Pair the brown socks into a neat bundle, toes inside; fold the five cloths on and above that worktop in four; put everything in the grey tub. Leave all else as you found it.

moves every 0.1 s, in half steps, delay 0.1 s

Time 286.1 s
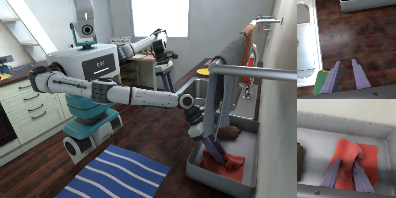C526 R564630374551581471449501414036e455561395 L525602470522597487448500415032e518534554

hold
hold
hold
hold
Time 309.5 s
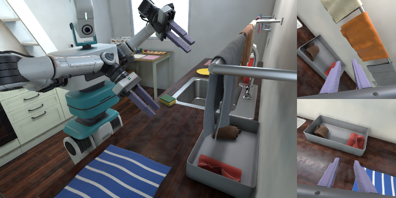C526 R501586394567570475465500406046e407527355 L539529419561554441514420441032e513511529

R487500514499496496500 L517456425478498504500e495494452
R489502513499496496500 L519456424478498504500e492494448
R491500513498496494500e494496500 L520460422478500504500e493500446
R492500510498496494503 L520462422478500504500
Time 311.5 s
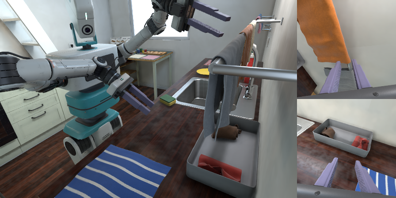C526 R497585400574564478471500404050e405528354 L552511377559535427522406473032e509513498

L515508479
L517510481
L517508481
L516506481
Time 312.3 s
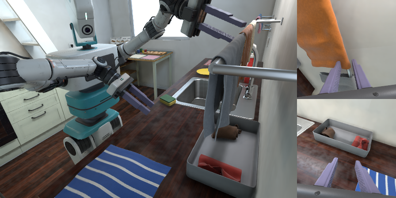C526 R497585400574564478471500404050e405528354 L559515368559535427521406473032e507517488

L514508484
L513508486
L509506487
L508504490
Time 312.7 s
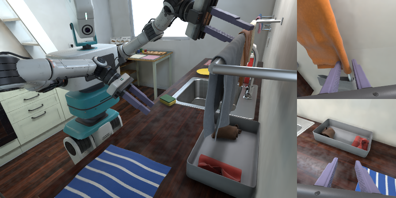C526 R497585400574564478471500404050e406528354 L562516365559535427521406473032e505519483

hold
hold
hold
hold
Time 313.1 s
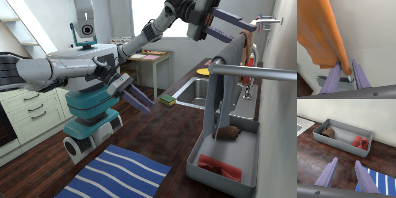C526 R497585400574564478471500404050e405528354 L563517364559535427521406473032e504520481

hold
hold
L500500500
hold
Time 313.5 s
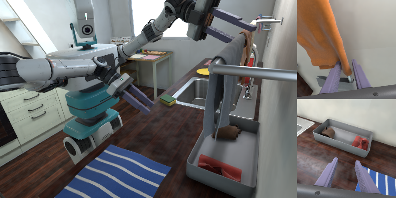C526 R497585400574564478471500404050e405528354 L563517364559535427521406473032e504520481

hold
hold
hold
hold
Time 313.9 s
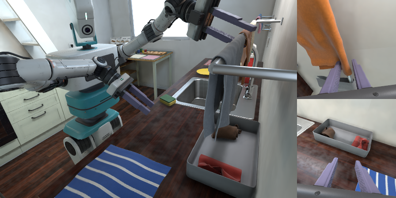C526 R497585400574564478471500404050e405528354 L563517364559535427521406473032e504520481

L500500500500500500497
hold
hold
L500500500498500501497
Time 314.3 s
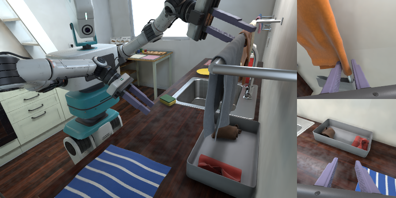C526 R497585400574564478471500404050e405528354 L563517364559535427521406473029e504520481

hold
hold
hold
L500500500502500499497
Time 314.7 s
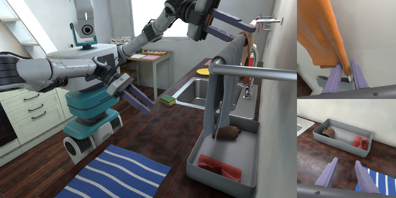C526 R497585400574564478471500404050e405528354 L563517364559534427522406474026e505520481

hold
L499500498500500500497
hold
L500498500500500500497
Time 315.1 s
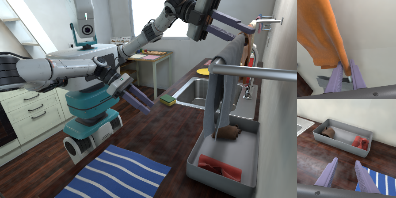C526 R497585400574564478471500404050e405528354 L563517364559535427522406473019e504520481

hold
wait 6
L499498502
L497496505
L494494508
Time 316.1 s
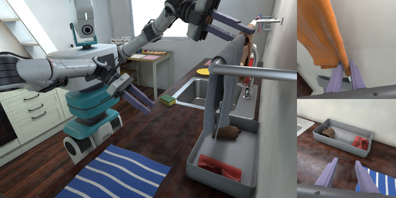C526 R497585400574564478471500404050e405528354 L563517364559535427522406473019e504520481

L492494510
L491494511
L492494510
L492494510
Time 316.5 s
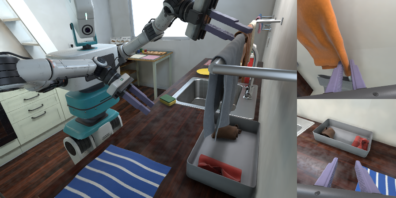C526 R497586400574564478472500404050e405528354 L561516365559534427522406474019e505519483

L492494508
L492494508
L492494508
L494494508499500498497
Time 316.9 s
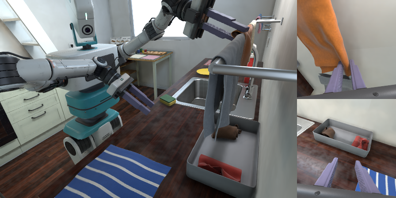C526 R497586400574564478472500404050e405528354 L560516367559535427522406473019e506518485

L498494507
L497494505
L495494505
L496492507499500498497
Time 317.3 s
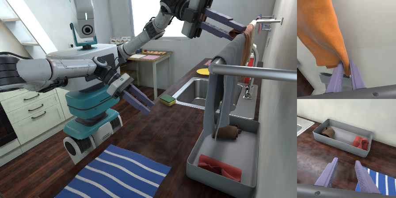C526 R497586400574564478471500404050e405528354 L559515368559535427522406473017e507517487

L498494507
L499498504500500500497
L497504503
L495500505500500500497
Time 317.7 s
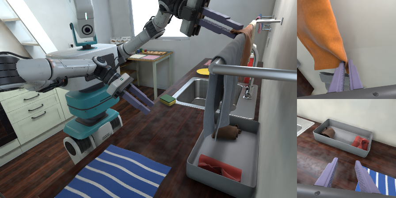C526 R497585400574564478471500404050e405528354 L558514370559534427521406474011e507517489

L493498506
L493498506500500500497
L496498507
L494496510
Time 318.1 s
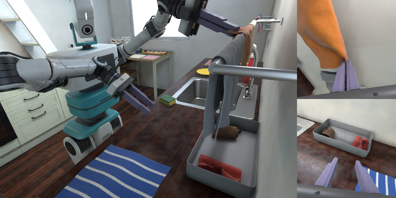C526 R497585400574564478472500404050e405528354 L557513371559534427521406474003e508516490

L492496510
hold
L498500501
hold
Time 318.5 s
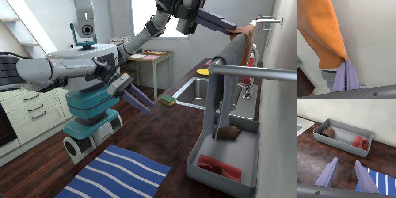C526 R497585400574564478472500404050e405528354 L556513373559534427521406474003e508515492

hold
hold
hold
hold
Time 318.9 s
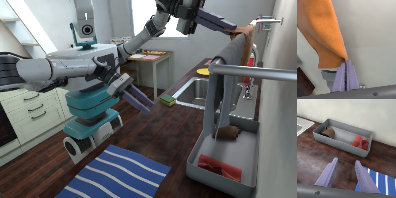C526 R497585400574564478471500404050e405528354 L556513373559534427521406473003e508515492

hold
hold
hold
hold
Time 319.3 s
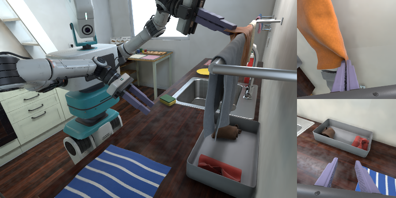C526 R497585400574564478471500404050e405528354 L556513373559534427521406473003e508515492

hold
hold
hold
hold
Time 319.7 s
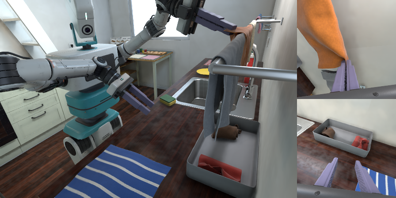C526 R497585400574564478471500404050e405528354 L556513373559534427521406473003e508515492

hold
hold
hold
hold
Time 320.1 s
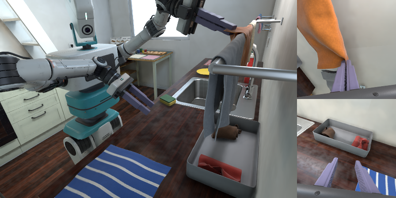C526 R497585400574564478471500404050e405528354 L556513373559534427521406473003e508515492

hold
L495498512504500501500
L488496524507498502500
L481492536509496504500
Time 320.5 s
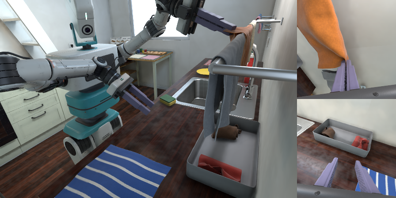C526 R497586400574564478471500404050e405528354 L555513373559535427522406472003e508515493

L477492544514496506500
L476492548517496508500
L475494551519494507500
L474498549521494507500
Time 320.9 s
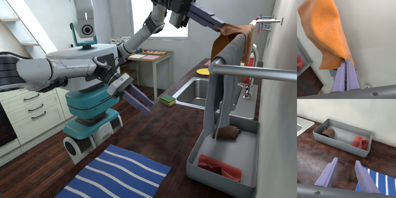C526 R497585400574564478472500404050e405528354 L550511383559544433526410464003e507510497

L473502545522496506500
L472506543522500506500
L472508543524502504500
L474508542526504503500
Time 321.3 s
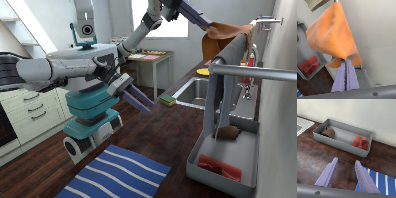C526 R497585400574564478471500404050e405528354 L544511393559557442531419451003e504506499

L473510538526504505500
L475510536526502505500
L477510535526502505500
L480510534526504503500
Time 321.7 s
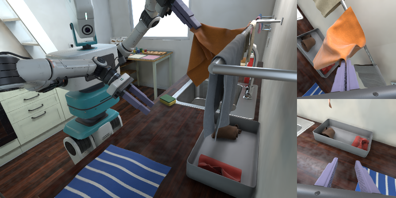C526 R497585400574564478471500404050e405528354 L538513402555569453532431436003e501503499

L482512532526504503500
L487514528524506506500
L488516526523510508500
L488522524521512509500
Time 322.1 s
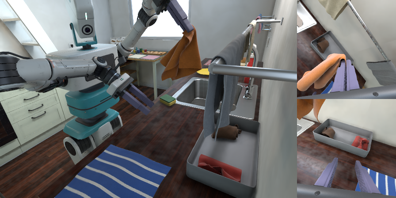C526 R497585400574564478471500404050e405528354 L534516409551579465532445422003e498501497

L490526524519512507500
L489530522519512509500
L489534522521514509500
L491538521521514509500
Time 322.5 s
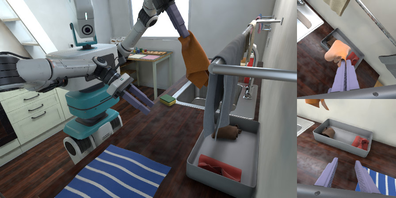C526 R497585400574564478472500404050e405528354 L532521414543586473527460412003e499502496

L493538521521514509500
L495540518519514509500
L496542516519514509500
L498542515517514510500
